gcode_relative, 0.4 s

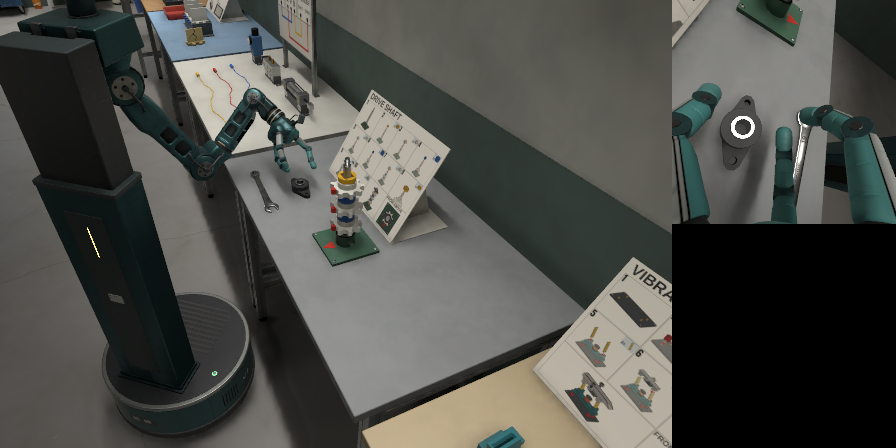R 253 -385 91, -69 -38 -61, -54 84 8, 59, tips 0 -78 152, 24 14 153, -7 4 152. Base. Camera -900 -856 839, 76 21 -62, 27 -96 1

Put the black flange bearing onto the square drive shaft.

G91 G1 X1.2 Y0.8 Z-15.8 A0.0 B0.0 C0.0 S58.8
